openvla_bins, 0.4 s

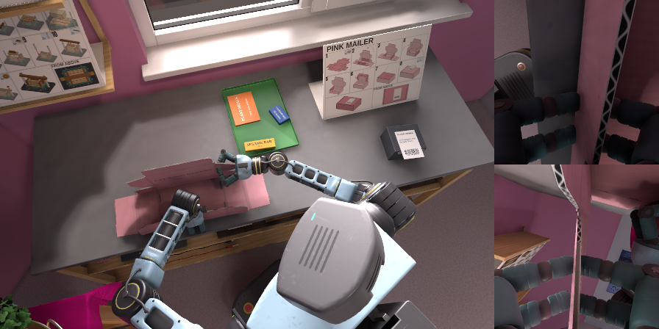R -115 20 1142, -99 10 10, 8 98 -16, 0, tips 19 -7 107, 19 6 107, -19 2 102, -19 -11 105. L -181 203 1196, 0 42 91, -28 -87 40, 0, tips 19 10 106, 19 -3 105, -19 -5 106, -19 7 107. Base. Camera 1956, -1 -42 -91

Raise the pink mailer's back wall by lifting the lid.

133 156 139 125 132 128 0 128 126 131 128 129 131 128 126 124 128 132 121 128 129 127 128 128 128 0 128 128 128 128 128 128 128 128 129 128 128 128 128 128 128
